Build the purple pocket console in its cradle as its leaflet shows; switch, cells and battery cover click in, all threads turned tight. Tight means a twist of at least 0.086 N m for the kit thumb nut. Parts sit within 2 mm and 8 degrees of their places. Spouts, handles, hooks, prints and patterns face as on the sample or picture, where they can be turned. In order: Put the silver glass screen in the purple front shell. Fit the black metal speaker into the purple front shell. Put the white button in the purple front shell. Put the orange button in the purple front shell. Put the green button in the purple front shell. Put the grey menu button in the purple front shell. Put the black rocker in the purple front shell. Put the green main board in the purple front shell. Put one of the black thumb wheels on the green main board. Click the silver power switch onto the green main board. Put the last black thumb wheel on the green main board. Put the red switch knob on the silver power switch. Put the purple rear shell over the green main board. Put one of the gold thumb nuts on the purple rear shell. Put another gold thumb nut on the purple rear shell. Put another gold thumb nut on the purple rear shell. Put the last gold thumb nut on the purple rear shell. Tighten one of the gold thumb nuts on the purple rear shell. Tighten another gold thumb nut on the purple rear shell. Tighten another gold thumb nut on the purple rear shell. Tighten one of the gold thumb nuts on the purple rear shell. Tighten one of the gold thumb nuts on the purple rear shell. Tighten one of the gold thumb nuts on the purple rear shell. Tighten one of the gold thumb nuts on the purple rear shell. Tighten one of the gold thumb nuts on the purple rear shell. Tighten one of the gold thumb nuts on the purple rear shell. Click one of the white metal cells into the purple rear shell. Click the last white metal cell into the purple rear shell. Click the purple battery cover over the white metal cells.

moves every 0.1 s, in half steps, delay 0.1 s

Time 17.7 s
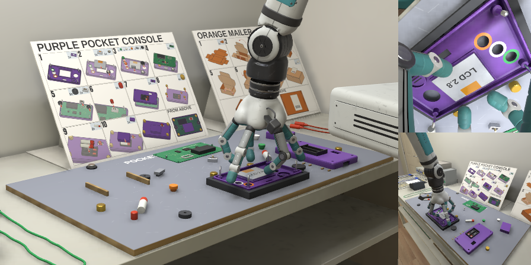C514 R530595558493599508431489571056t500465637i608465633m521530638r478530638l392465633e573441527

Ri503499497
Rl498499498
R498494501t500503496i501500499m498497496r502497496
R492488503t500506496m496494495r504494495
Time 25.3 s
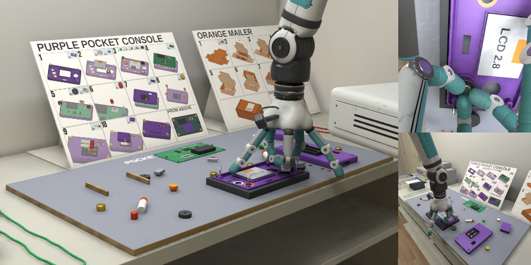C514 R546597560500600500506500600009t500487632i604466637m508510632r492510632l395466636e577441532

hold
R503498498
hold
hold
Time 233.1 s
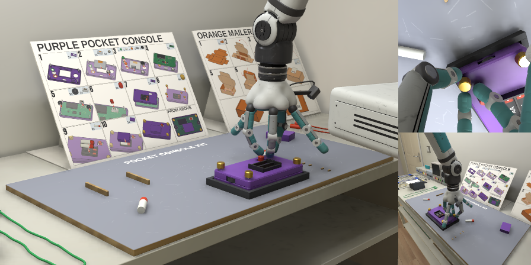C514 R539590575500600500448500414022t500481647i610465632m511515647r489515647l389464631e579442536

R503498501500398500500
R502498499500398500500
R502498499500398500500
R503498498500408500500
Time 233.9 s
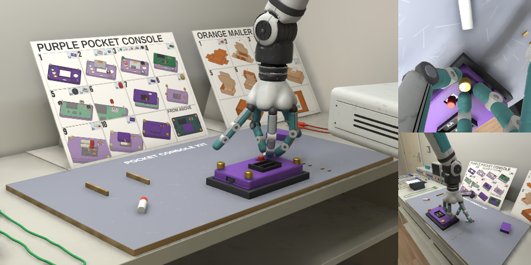C514 R540590575500600500554500416022t500481647i610465632m511515647r489515647l389464631e579442536

Rt500503500i503499497m498498500r502497500l498499498
Rt500506500m497495500r504495500
R502498499500504500500m497495500
R502498499500512500500t500506499m496495499r504494499
R502498499501526502500t500501499r501498499
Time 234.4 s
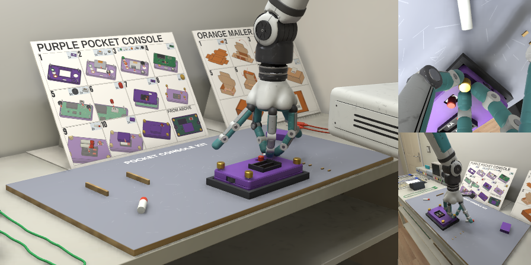C514 R540590575500600500554500416015t500485647i610465632m509513647r491513648l388464630e579442536

R502500499501556502500t500504497i502499498m497497497r503496497l501500500
R503500501500586500500i500499500l503501502
R503498501500600500500i499500501m498498498l504501503
R502498499500604500500t500504499i498500501r502496498l502501502
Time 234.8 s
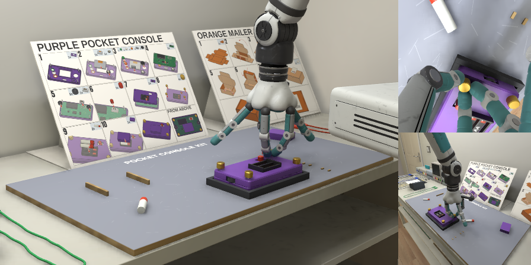C514 R539590575500600500516500401011t500486646i609465632m509511647r492511647l391464632e579442536

R502498499500604500500i498501502m497498499
R502498499498602501500
R502498499498602501500t500504498i497501502r501496498l499500499
R502498499500602500500i499500501
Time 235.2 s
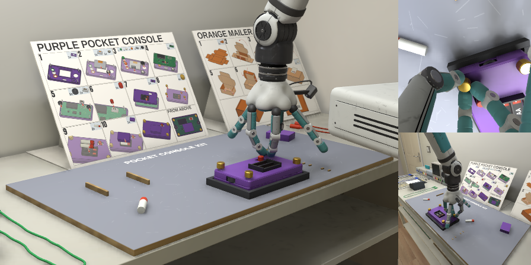C514 R539590575500600500443500418012t500486647i608465634m509511647r492511647l393465635e579442536

R502498499500602500500
R502498499500604500500i498501501l502500501
R503498501500604500500i499500500l503501502
R503498501500602500500
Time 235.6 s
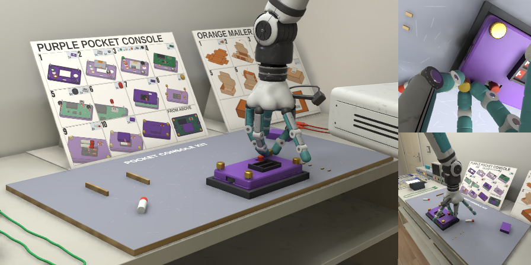C514 R539590575500600500402500482012t500486647i606465635m509511647r492511647l394466635e579442536

R502498499500602500500i497501502l503501502
R502498499500602500500
R502498499500602500500
R504498500501604502500
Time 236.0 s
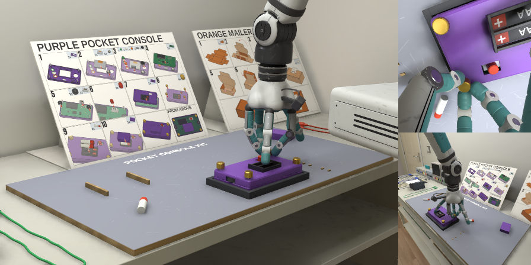C514 R539590575500600500416500555012t500486647i603466637m509511647r492511647l397467637e579442536

R504498500501604502500
R502498499498602501500
R502498499498602501500
R502498499500602500500
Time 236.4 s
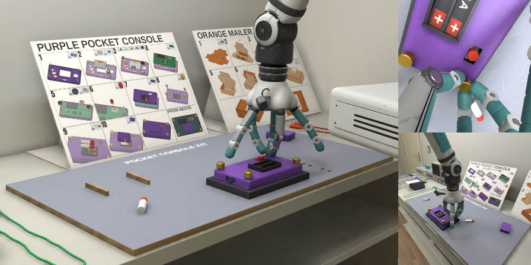C514 R539590575500600500478500598012t500486647i602467638m509511647r492511647l398467638e579442536

R502498499500602500500
R503498501500604500500
R503498501500604500500m496498498r503497498
R502498499500602500500
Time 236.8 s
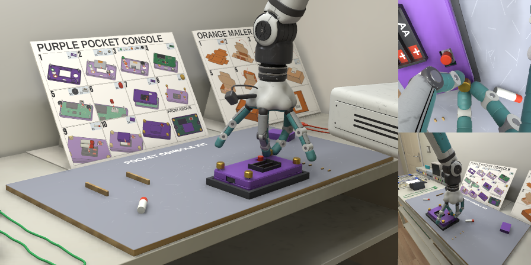C514 R539590575500600500553500585012t500486647i601467638m509511647r492511647l398467638e579442536

R502498499500602500500
R503498498500602500500
R503498498501602502500
R502498499501604502500
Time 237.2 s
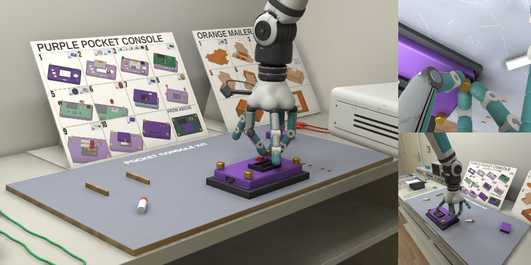C514 R539590575500600500597500524012t500487647i601467638m509511647r492511647l398467638e579442536

R503498501500604500500
R503498501500590500500
R502498499500550500500
R502498499500516500500
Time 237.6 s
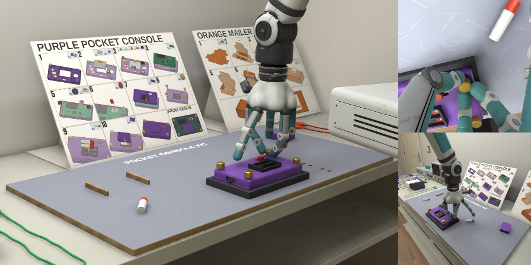C514 R539590575500600500588500453012t500487647i601467638m508511647r492512647l398467638e579442536

hold
hold
R503498498500498500500t500502499m497499499r501498499
R503498498500494500500t500501500m499500500r500499500
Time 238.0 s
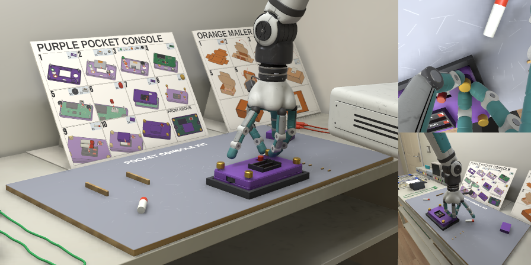C514 R539590575500600500585500447012t500487647i601467638m509511647r492512647l398467638e579442536

R502498499500488500500t500499500m500501500r500501500
R502498499500478500500m501501500r500501500
R503498501500448500500t500499500r499501500
R503498501500416500500t500499500m501501500r499501500
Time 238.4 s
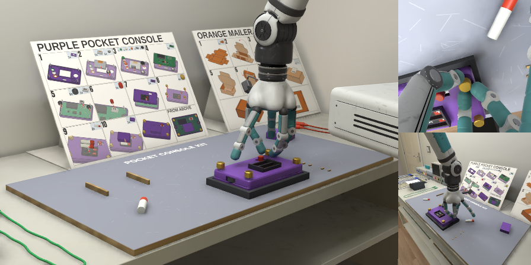C514 R539590575500600500591500459014t500485647i601467638m509512647r491512647l398467638e579442536

R502498499500400500500t500496500m502503500r498504500
R503498498501398502500t500495499r498504499
R503498498501398502500t500497500i504499497l497499498
R503498501500398500500t500499500i507498495r499501500l493498495
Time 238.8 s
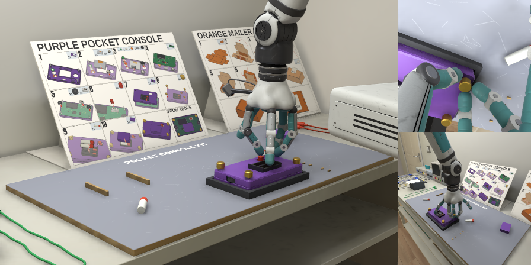C514 R539590575500600500595500531021t500481647i602467638m511515647r489515647l398467638e579442536

R503498501500396500500i509497493m500501499l492497493
R502498499500396500500i507498494r500499500l493498494
R502498499500398500500i505498496l495498496
R502498499500398500500
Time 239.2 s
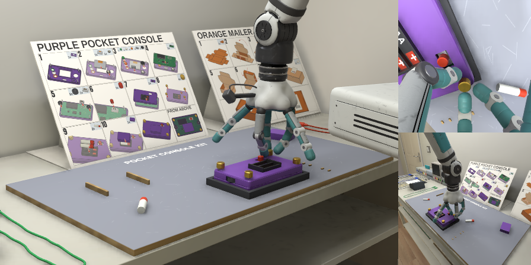C514 R539590575500600500546500589022t500481647i610464632m511515646r489516647l390464631e579442536

R504498500500398500500i502499498
R504498500500398500500
R502498499500398500500
R502498499500398500500
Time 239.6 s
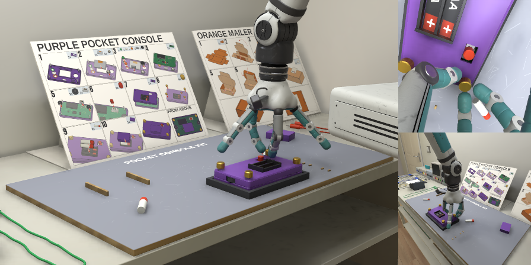C514 R539590575500600500472500596022t500481647i612463629m511516646r489516647l388463630e579442536

R502500499500396500500
R503500501500396500500
R503498501500398500500
R502496499500398500500
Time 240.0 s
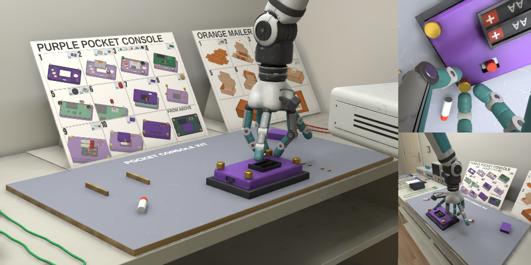C514 R539590575500600500413500549022t500481647i613463629m511516646r489516647l388463630e579442536

R502498499501398502500
R502498499501398502500
R502498499500398500500
R502498499500396500500
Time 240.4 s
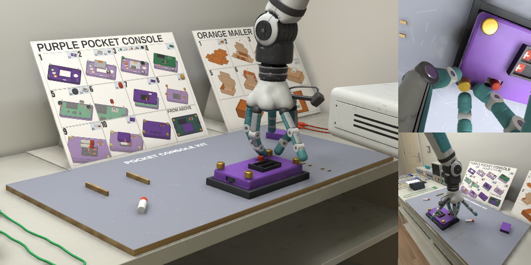C514 R539590575500600500403500475022t500481647i613463629m511516646r489516647l388463630e579442536

R504498500500396500500
R504498500500398500500
R502498499501398502500
R502498499501398502500
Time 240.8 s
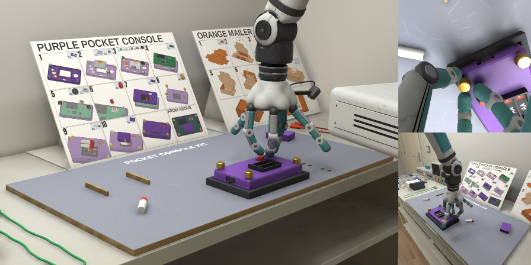C514 R539590575500600499449500414022t500481647i613463629m511516646r489516647l388463630e579442536

R502498499502398499500
R502498499502398499500
R502498499500398500500
R504498500498406501500
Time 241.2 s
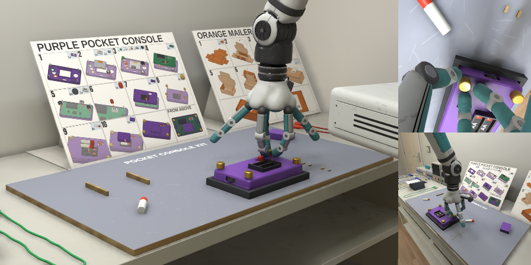C514 R539590575500600500523500403022t500481647i613463629m511516646r489516647l388463630e579442536

R504498500500444500500
R503498501501482502500
hold
hold
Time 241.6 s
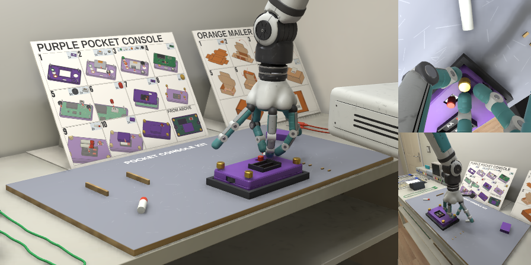C514 R539590575500600500555500416022t500481647i613463629m511516646r489516647l388463630e579442536

R503500498500502500500t500503500m499499501r501498500
R503500498500504500500t500506500m498496501r503496500
R503498498500510500500m497496500r503496500
R502498499500522500500t500506499m496495499r503495499
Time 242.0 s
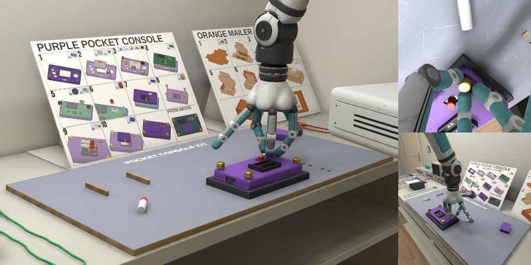C514 R539590575500600500553500415017t500484647i613463629m510514647r490514647l388463630e579442536

R502498499500554500500t500501499m496495499r503495499
R502498499500586500500m498497500r501499500
R503498498500600500500t500505498i498501502m498498498r502497498l501501501
R502498499500602500500t500506498i495502504l503501503
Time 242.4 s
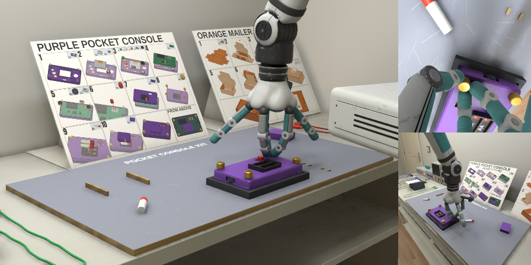C514 R539590575500600500517500402012t500485647i613463629m509511648r492511647l388463630e579442536

R502500499500602500500i494502505l504502504
R502498499500602500500i494502505l505502504
R502498499500604500500t500504498m497498498l503501503
R502498499500604500500i496501503r501496498
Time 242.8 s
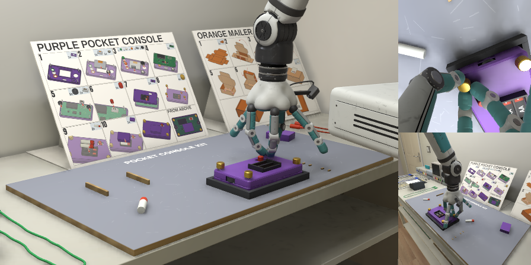C514 R539590575500600500437500423012t500487647i607465634m509511647r492512647l393465634e579442536

R502498499500602500500i496501503l503501502
R503498501501602502500l502500501
R503498501501602502500
R502498499500602500500l503501502
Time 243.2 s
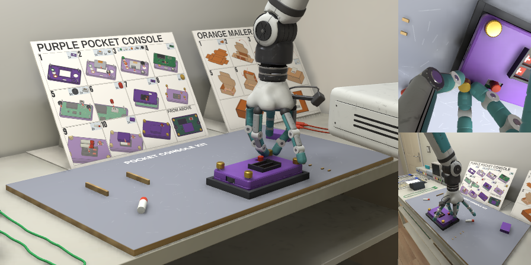C514 R539590575500600500401500489012t500487647i603466637m509511647r492512647l395466636e579442536

R502498499498604501500
R503498501498604501500
R503498501500602500500
R502498499500602500500
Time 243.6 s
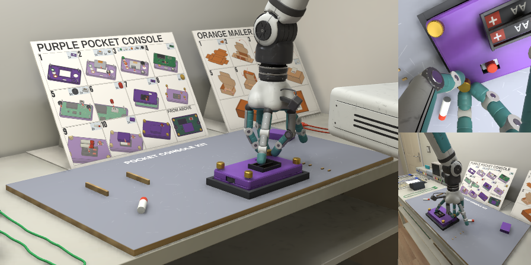C514 R539590575500600500421500562012t500487647i602467638m509511646r492512647l398467638e579442536

R502498499500602500500
R504498500500602500500
R503498498500602500500
R502498499501604502500m497499499r502497498
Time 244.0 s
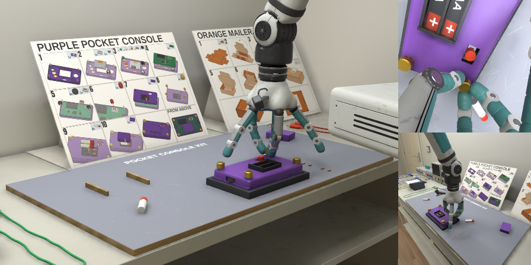C514 R539590575500600500486500599012t500487647i602467638m509511646r491512647l398467638e579442536

R502498499500604500500
R502498499500602500500
R503500501500602500500
R504498500500602500500
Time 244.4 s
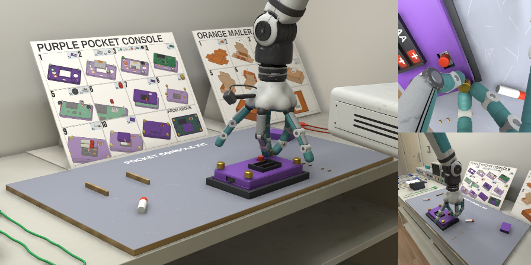C514 R539590575500600500559500581012t500487647i602467638m508512647r491512647l398467638e579442536

R503498498500604500500
R502500499500604500500
R502500499500602500500
R503498498500602500500
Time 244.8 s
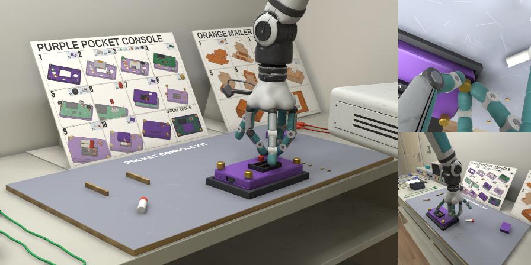C514 R539590575500600500599500516012t500487647i602467638m508512647r492512647l398467638e579442536

R503498498500602500500t500503499m496497498r502496498
R503500498500594500500
R503500498500556500500
hold
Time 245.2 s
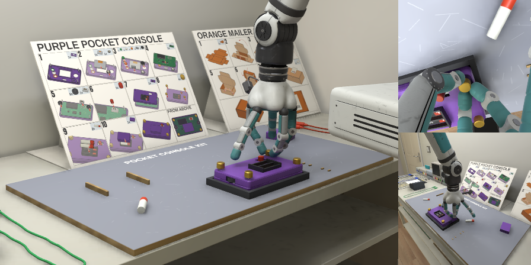C514 R539590575500600500586500449012t500487647i602467638m508511647r492512647l398467638e579442536

R502498499500502500500
hold
hold
R502500499500498500500m497499499
R502500499500494500500t500502499m499499499r501499499
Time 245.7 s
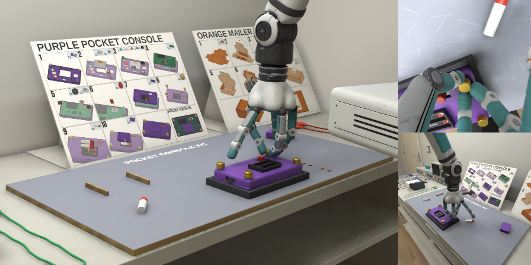C514 R539590575500600500585500447012t500487647i602467638m508511647r492512647l398467638e579442536

R502498499500490500500t500499500m501500500r500501500
R502498499500478500500
R502500499501446502500t500499500m500501500r499501500
R503500501501416502500t500499500m501501500
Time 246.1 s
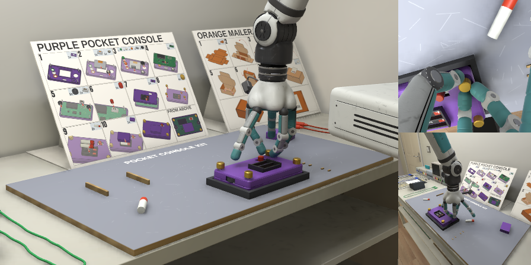C514 R539590575500600500591500459014t500485648i602467638m509512647r491513647l398467638e578442536

R503498501500402500500t500498500m502502500r499502500
R503498498500398500500t500495499i502499499m504504500r497505500l498499499
R505500497500396500500t500497498i506498495m502503500l494498495
R506500494500396500500t500499497i508498494l492497494
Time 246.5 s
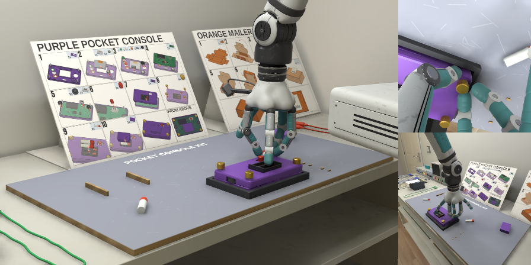C514 R539590576499600501595500531023t500478649i604466637m511515647r489515647l396466637e579442536

R510500489499396498500t500502497i507498494l493498494
R514502484498396497500t500503498i505499496r500501500l495498495
R518504484497394495500i503499497r501499500l497499497
R514502489498394497500t500503499r501498500
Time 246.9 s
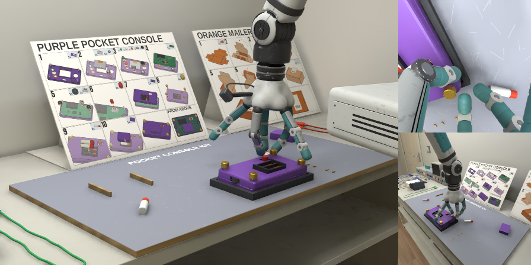C514 R538590576499600501547499588024t500480645i611464631m511516647r488517646l389464631e579442535

R507500496499396498500t500501500
R501500502500396500500t500500501
R501500502500396500500
R503498501500398500500t500501501
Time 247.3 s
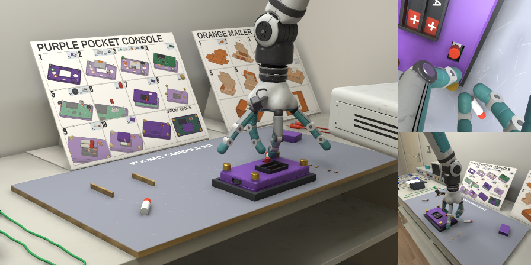C514 R539591575500600500471500596023t500480646i612464629m511516647r489516647l388463629e579442536

R506498501500398500500
R505500504500396500500
R504502507501396502500t500506498
R500502507501396502500t500507498
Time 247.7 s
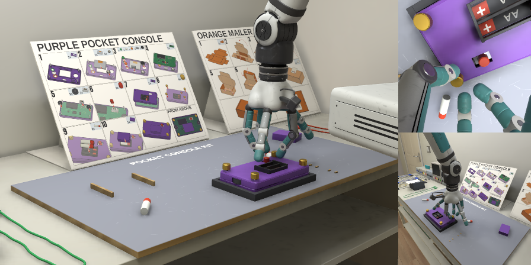C514 R540590574500600499413501549025t500477648i612463629m511516647r489515647l388463629e579442536

R497502507503396501500t500508497
R496500505503396501500
R499500503501396502500t500507497
R502498499501398502500
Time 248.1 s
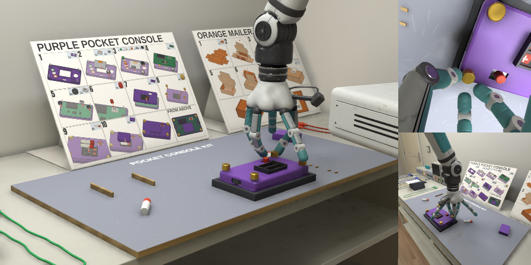C514 R539590575501600500403501474021t500483646i612463629m511516647r489515647l388463629e578442536

R503498498501398502500t500498500
R502498499500398500500t500496501
R503498501500398500500
R503498501500396500500t500498501m500499500
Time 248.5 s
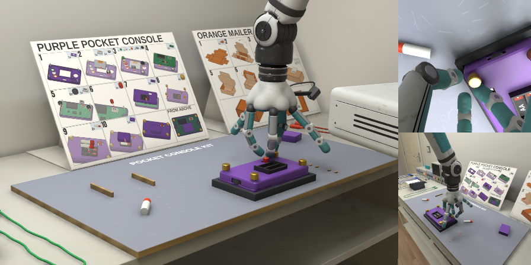C514 R539590575500600500448500414022t500482646i612463629m511516647r489515647l388463629e578442536

R504498500500396500500
R504500500500398500500
R503500501500398500500
R504498502501406502500m507493500
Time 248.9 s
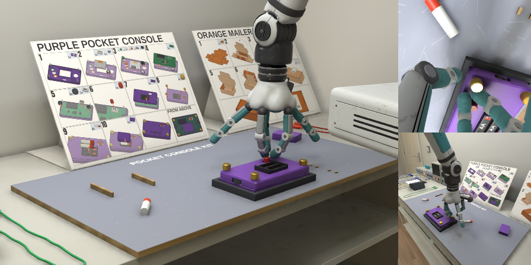C514 R539590575500600500522500403023t500481647i612463629m505521646r489515647l388463629e578442536

R504498502501444502500m509492500
R503498505501480502500m511490500
Rm512489499
R501500506m512488499
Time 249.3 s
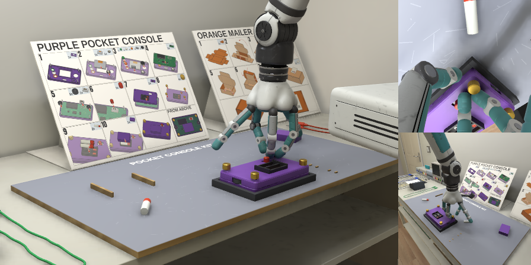C514 R540590574500600500555500416025t500481647i612463629m505523647r489515647l388463629e579442536

Rm511487498
Rm509486498
Rm507486497
Rm503487496
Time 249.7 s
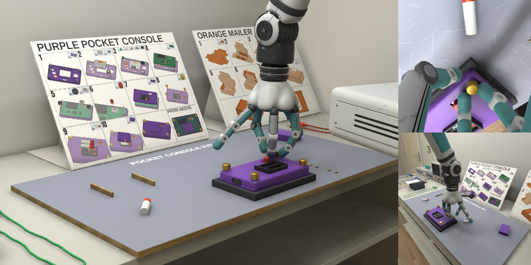C514 R540590574500600500555500416025t500481647i612463629m515519648r489515647l388463629e579442536

Rm500489496
R502500499500502500500m496496498
R507498496m495505501
R511498495m495508502
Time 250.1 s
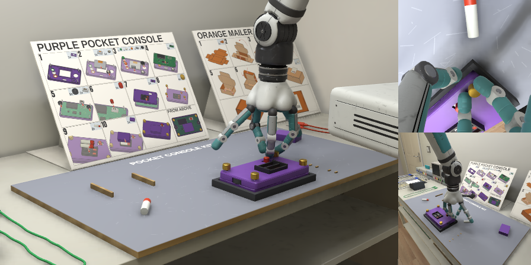C514 R539591575500600500554500416022t500481647i612463629m518506644r489515646l388463629e579442536

R513498494500502500500m496508502
R514498492m496508502
R514498492500502500500m495508502
R508498495m495505501r502501500
